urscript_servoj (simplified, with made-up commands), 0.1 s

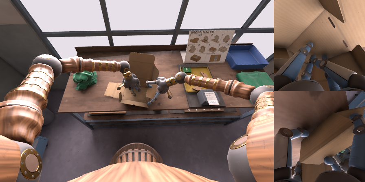R joints 59 67 -120 94 104 -32 -63, 624 -128 56, 12 68 -72, 11 71 69, 75, tips 0 -61 176, 127 -1 170, 0 34 132, -127 5 171. L joints 25 73 -117 84 85 -51 -36, 644 1 31, -5 -24 -97, 12 96 -24, 0, tips 0 -28 160, 42 -4 191, -1 -37 190, -32 -4 190. Torso joints 478. Base. Head -2 59. Camera 100 -4 908, 52 -2 -85, -3 -100 0
right: servoj([1.0224, 1.1632, -2.1024, 1.6379, 1.8214, -0.5599, -1.1009])
right: rq_move(157)
right: set_thumb([0.000, -0.061, 0.176])
right: set_index([0.127, -0.001, 0.170])
right: set_middle([0.000, 0.034, 0.132])
right: set_ring([-0.127, 0.005, 0.171])
left: servoj([0.4326, 1.2749, -2.0428, 1.4585, 1.4803, -0.8929, -0.6343])
left: rq_move(255)
left: set_thumb([0.000, -0.028, 0.160])
left: set_index([0.042, -0.004, 0.191])
left: set_middle([-0.001, -0.037, 0.190])
left: set_ring([-0.032, -0.004, 0.190])
set_torso([0.478])
set_base([0.000, 0.000, 0.0000])
set_head([-0.0308, 1.0234])

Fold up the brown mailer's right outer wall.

right: servoj([1.0136, 1.1625, -2.1001, 1.6327, 1.8181, -0.5601, -1.1068])
right: set_index([0.118, -0.003, 0.174])
right: set_middle([0.000, 0.035, 0.133])
right: set_ring([-0.118, 0.007, 0.175])
left: servoj([0.4289, 1.2604, -2.0615, 1.4556, 1.4330, -0.8605, -0.5981])
left: set_thumb([0.000, -0.029, 0.159])
left: set_index([0.029, -0.006, 0.189])
left: set_middle([-0.001, -0.034, 0.190])
left: set_ring([-0.041, 0.001, 0.190])
set_torso([0.477])
set_base([0.000, 0.000, -0.0001])
